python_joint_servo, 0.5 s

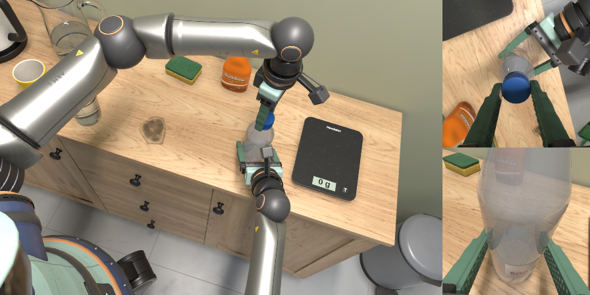R joints 55 -5 -63 57 -114 34 -25, 562 211 52, 36 80 -49, 91 -41 -1, 66. L joints 100 27 -87 63 -86 100 -23, 556 202 198, 1 1 -100, -86 -51 -1, 38. Torso joints 298. Camera 239 -94 804, 28 39 -88, 89 -46 8
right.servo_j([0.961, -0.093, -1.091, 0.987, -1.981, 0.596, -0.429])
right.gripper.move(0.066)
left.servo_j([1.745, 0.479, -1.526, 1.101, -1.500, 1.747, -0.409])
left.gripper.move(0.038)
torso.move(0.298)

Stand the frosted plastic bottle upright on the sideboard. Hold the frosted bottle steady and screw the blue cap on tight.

right.servo_j([0.962, -0.092, -1.093, 0.989, -1.985, 0.596, -0.427])
right.gripper.move(0.061)
left.servo_j([1.732, 0.470, -1.509, 1.090, -1.524, 1.761, -1.489])
left.gripper.move(0.030)
